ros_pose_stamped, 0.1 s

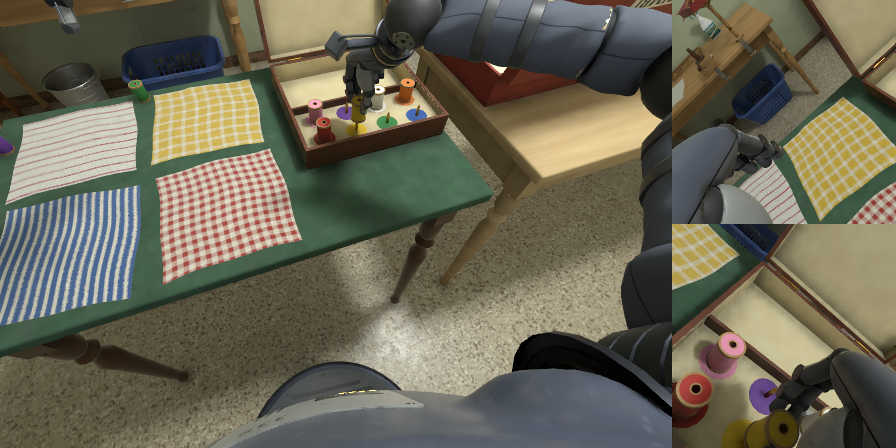R 630 -171 909, 0 0 -100, 98 18 0, 24, tips 15 28 124, 23 67 125, 6 66 125, -10 42 56, -22 42 51. L 558 177 1152, 0 0 -100, -100 0 0, 96, tips 15 12 123, 21 -106 124, 4 -106 125, -13 -107 122, -28 -104 102. Base. Head -12 58. Camera 118 -14 1303, 52 -11 -85, -21 -98 0
right_pose: {position: {x: 0.6304, y: -0.1711, z: 0.9091}, orientation: {x: -0.642, y: -0.767, z: 0.001, w: 0.001}}
right_gripper: {position: 0.0238}
right_thumb: {thumb_x: 0.0152, thumb_y: 0.0276, thumb_z: 0.1240}
right_index: {index_x: 0.0234, index_y: 0.0667, index_z: 0.1250}
right_middle: {middle_x: 0.0063, middle_y: 0.0662, middle_z: 0.1247}
right_ring: {ring_x: -0.0098, ring_y: 0.0421, ring_z: 0.0560}
right_little: {little_x: -0.0219, little_y: 0.0420, little_z: 0.0505}
left_pose: {position: {x: 0.5577, y: 0.1772, z: 1.1516}, orientation: {x: 0.707, y: -0.707, z: 0.000, w: 0.000}}
left_gripper: {position: 0.0960}
left_thumb: {thumb_x: 0.0151, thumb_y: 0.0120, thumb_z: 0.1231}
left_index: {index_x: 0.0211, index_y: -0.1056, index_z: 0.1242}
left_middle: {middle_x: 0.0040, middle_y: -0.1062, middle_z: 0.1253}
left_ring: {ring_x: -0.0125, ring_y: -0.1069, ring_z: 0.1215}
left_little: {little_x: -0.0281, little_y: -0.1044, little_z: 0.1022}
base: {forward: 0.0000, left: 0.0000, turn_left: 0.000}
head: {pan: -0.209, tilt: 1.012}

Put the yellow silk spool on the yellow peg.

right_pose: {position: {x: 0.6296, y: -0.1704, z: 0.9008}, orientation: {x: -0.642, y: -0.767, z: 0.001, w: 0.001}}
right_gripper: {position: 0.0089}
right_thumb: {thumb_x: 0.0162, thumb_y: 0.0396, thumb_z: 0.1208}
right_index: {index_x: 0.0225, index_y: 0.0605, index_z: 0.1233}
right_middle: {middle_x: 0.0062, middle_y: 0.0610, middle_z: 0.1227}
right_ring: {ring_x: -0.0100, ring_y: 0.0419, ring_z: 0.0563}
right_little: {little_x: -0.0216, little_y: 0.0421, little_z: 0.0504}
left_pose: {position: {x: 0.5578, y: 0.1771, z: 1.1516}, orientation: {x: 0.707, y: -0.707, z: 0.000, w: 0.000}}
head: {pan: -0.207, tilt: 1.011}
